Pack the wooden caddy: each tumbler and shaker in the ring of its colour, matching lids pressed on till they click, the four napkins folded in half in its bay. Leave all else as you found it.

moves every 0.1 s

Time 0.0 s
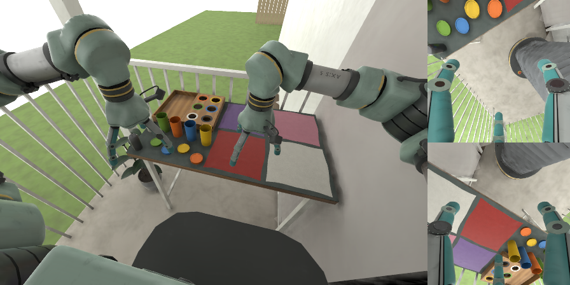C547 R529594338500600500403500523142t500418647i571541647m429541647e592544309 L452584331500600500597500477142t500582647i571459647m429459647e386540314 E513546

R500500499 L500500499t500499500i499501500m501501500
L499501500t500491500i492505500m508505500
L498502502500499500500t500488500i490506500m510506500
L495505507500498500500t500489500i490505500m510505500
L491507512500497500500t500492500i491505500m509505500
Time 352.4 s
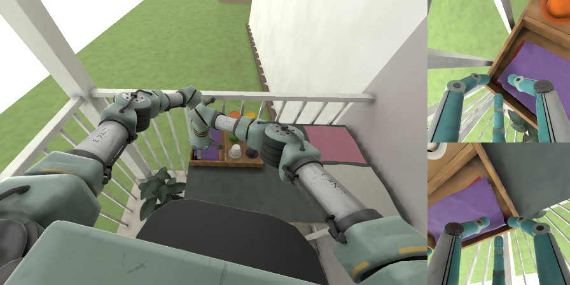C553 R488655359491599510411497454039t500472647i524514647m477514647e545581309 L487655414512590543585513449039t500527647i524487646m476486646e447575333 E512552

R510479495 L501478494
R508482495 L500482494
R507486496 L500486495
R504491497 L500491496
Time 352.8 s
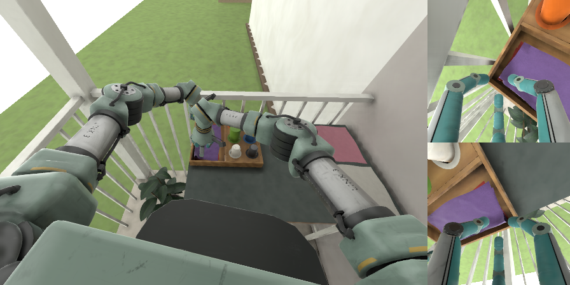C553 R490649358491599510412496454040t500472647i524514647m476514647e551577311 L487649413512590543585513449040t500528647i524486646m476486646e443569334 E512552

hold
hold
hold
R503498498 L500497496
R507496497t500496500i504502500m496502500 L498494492
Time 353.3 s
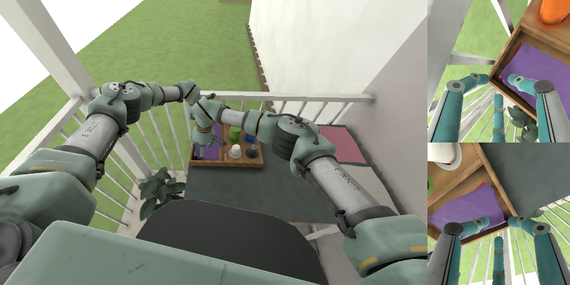C553 R491648358491599510411496454040t500472647i524514647m476514647e552576311 L487648413512590542585513449040t500528647i524486646m476486646e442568334 E512552

R514491496t500488500i511506500m489506500 L496488486
R520487494t500480500i518510500m482510500 L493484479
R527481492t500475500i522513500m478513500 L490481469499499500500
R534478490t500473500i524514500m476514500 L489480463499497499500t500505500i504498500m496498500
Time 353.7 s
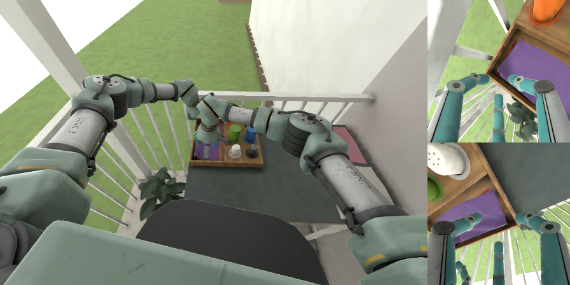C553 R497644356491599510412496454076t500453647i539523647m460523647e560574311 L484643406512590543585513449040t500528647i524486646m476486646e433562334 E512552

R540478488t500474500i525515500m476514500 L490484464497492498500t500513500i511493500m489493500
R544481486t500476500i524514499m476514499 L493490470495487497500t500521500i518489500m482490500
R547488483498503500500 L494494472493483496500t500525500i522487500m478487500
R549495482498506499500t500492500 L494496472492481495500t500526500i523486500m476486500
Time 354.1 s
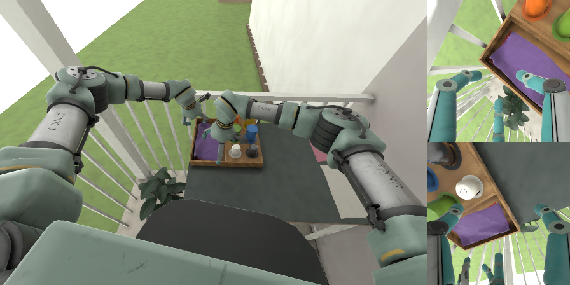C553 R511637352491599510411496454141t500422647i568539647m431540647e577570311 L481639396509591540591508460077t500548647i540477647m460477647e425557333 E512552

R548503481498508498500t500494499 L494496469492481495500
R547508479498509497500t500497499 L493497467492481495500
R546512478497510497500 L493497466492481496500
R546513479497510497500 L494498466492481496500
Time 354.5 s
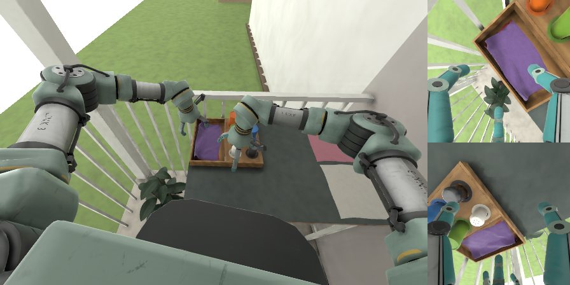C553 R528639345494599509407498464142t500418646i571541646m429541646e591570306 L479638384506594533598499482114t500565647i556467647m444467647e420555331 E512552

R547514479498509497500 L495498467492481495500i501500500
R547514479498509497500 L497499468492481495500
R547514479498509497500 L497499468492481495500
R546513479497509497500 L499499467492483496500
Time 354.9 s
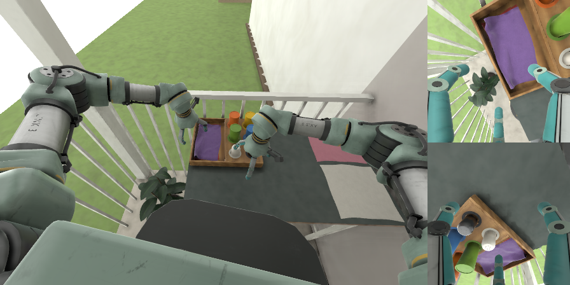C553 R544644339498600507403500475142t500418646i571541646m429541646e604572299 L477638373505597525600493505115t500565647i556467647m443467647e415555329 E512552

R546513479497509497500 L501500462492489498500
R546513479498509497500 L504501456491496500500
R546513479498509497500 L508502450491502502500
R546513479498509497500 L511502448490506503500
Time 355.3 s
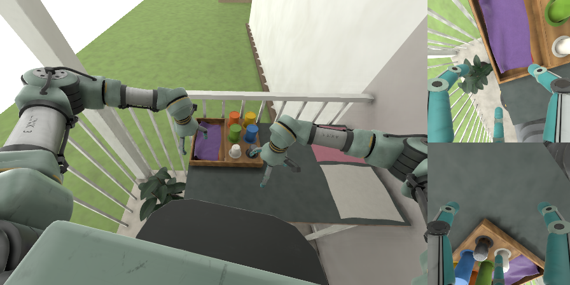C553 R560649332502600504401503485142t500418646i571541646m429541646e615573290 L478638359505599516599493515115t500565647i556467647m443467647e413555328 E512552

R545513480498509497500 L515503448490509503500
R542512481498509497500 L516503450491509503500
R536511484498507498500 L515503457492509503500
R529508487499506498500 L512503464493507503500
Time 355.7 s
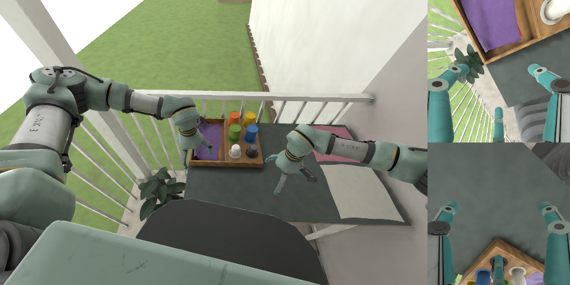C552 R575653325506600501400506496142t500418646i571541646m429541646e623574282 L483639342502600505600498505115t500565647i556467647m443467647e417556330 E512552

R520506490 L509502475495505502500
R513504493500503499500 L506501483497503501500
R507502496 L503501491
hold
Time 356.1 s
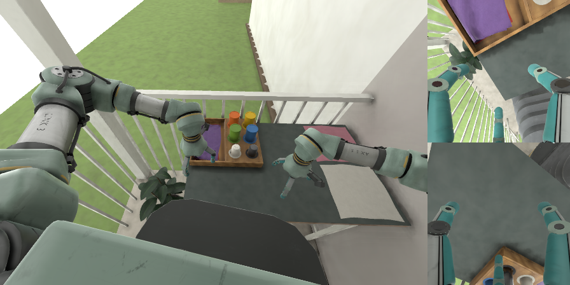C552 R581655323507600500400507500142t500418646i571541646m429541646e626574278 L485639335500600501600500500115t500565647i556467647m443467647e420556331 E512552

hold
L500500499
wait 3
R499500499
L499501500
hold
R499500500
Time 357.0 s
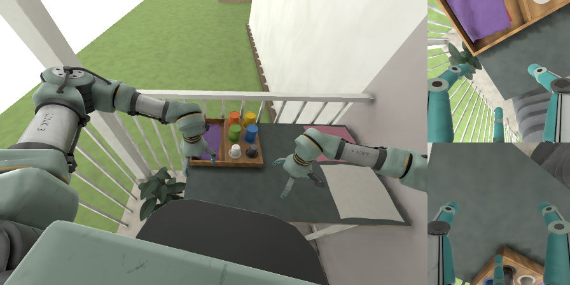C552 R581655323507600500400507500142t500418646i571541646m429541646e626574278 L486640335500600500600500500115t500565647i556467647m443467647e420556331 E512552

hold
hold
hold
B501497500
B503488500
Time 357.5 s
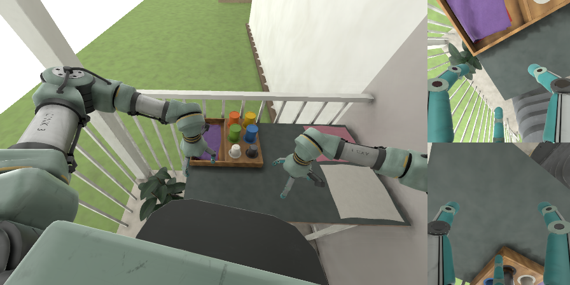C552 R581655323507600500400507500142t500418646i571541646m429541646e627575278 L486640335500600500600500500115t500565647i556467647m443467647e420556331 E512552

B506474500
B509462500
B511452499
B513446499
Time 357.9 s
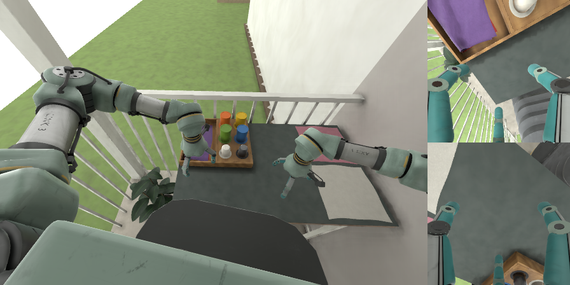C552 R583650328507600500400507499142t500418646i571541646m429541646e629570283 L488636339500600500600500501115t500565647i556467647m443467647e423552335 E512552

B514443500
B513444500
B512449500
B511457500
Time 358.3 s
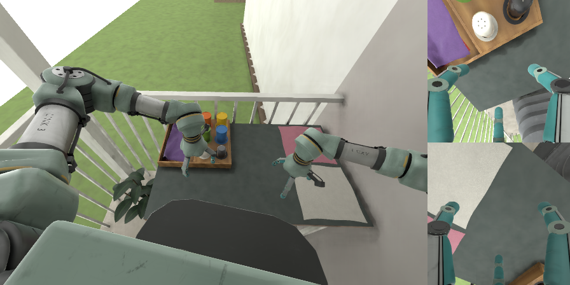C552 R578655323507600500400507500142t500418646i571541646m429541646e623575278 L483640335500600500600500500115t500565647i556467647m443467647e417557332 E512552

B508467499
B505480499
hold
hold
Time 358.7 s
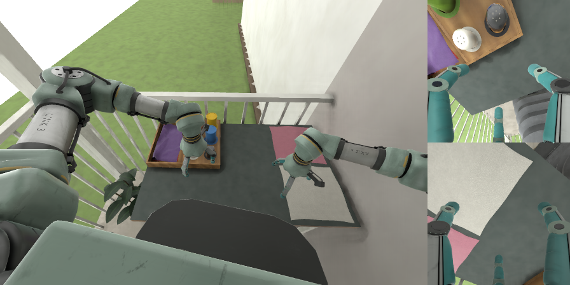C552 R576654322506600500400506502142t500418646i571541646m429541646e620574276 L482639336500600500600500498115t500565647i556467647m443467647e415556334 E511552

hold
hold
hold
hold
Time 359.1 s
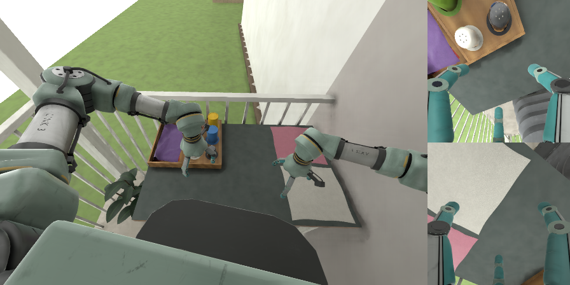C552 R576656323507600500400507499142t500418646i571541646m429541646e622576278 L481641334500600500600500501115t500565647i556467647m443467647e415558330 E512552

hold
hold
hold
hold
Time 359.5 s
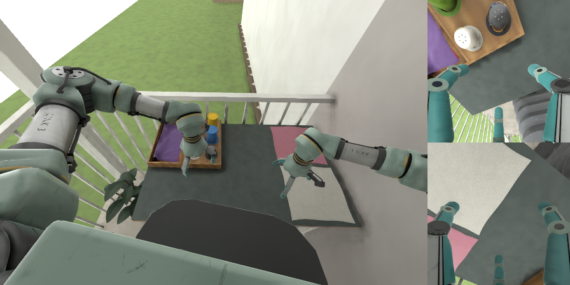C552 R576656323507600500400507499142t500418646i571541646m429541646e622576278 L481641334500600500600500501115t500565647i556467647m443467647e415558330 E512552

hold
Ri501500500
Rt500494497i506503497m495503497
Rt500485491i514508492m486508492
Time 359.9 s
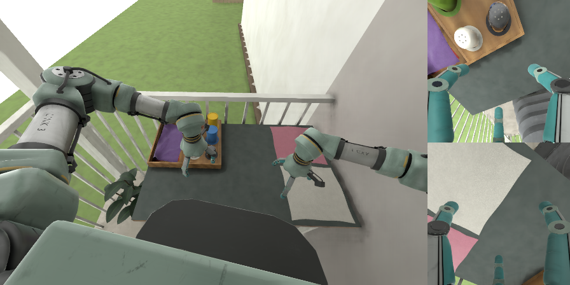C552 R576656323507600500400507499142t500415645i573542645m427542645e622576278 L480641334500600500600500501115t500565647i556467647m443467647e415558330 E512552

Rt500478485i521512486m479512486
Rt500479484i520512485m480511485
hold
hold
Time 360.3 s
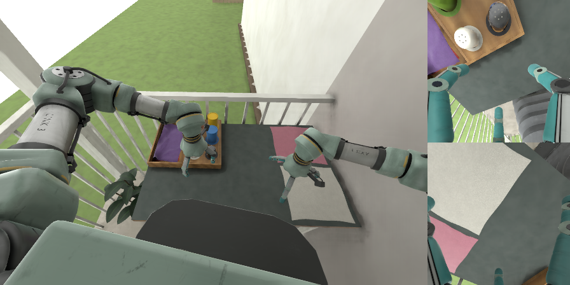C552 R576656323507600500400507499142t500392628i595555630m406554630e622576278 L480641334500600500600500501115t500565647i556467647m443467647e415558330 E512552

hold
hold
R502502498
R505504498
R511507496500501499500
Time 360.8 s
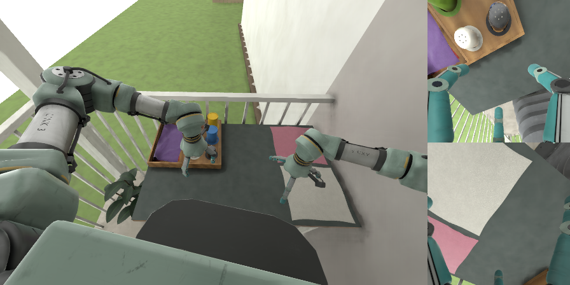C552 R577657323507600500400507499142t500391627i596555629m405555629e622576278 L480641334500600500600500501115t500565647i556467647m443467647e415558330 E512552

R516510495500502499500
R522515493500503499500
R527519493500504498500
R531522492500504498500
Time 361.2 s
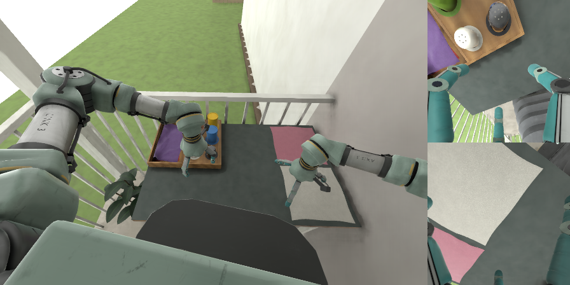C552 R584662321508600500400508503142t500391627i596555629m405555629e624578274 L480641334500600500600500501115t500565647i556467647m443467647e415558330 E512552

R533523491500504498500
R531524492500503499500
R527525492500503499500
R521525494
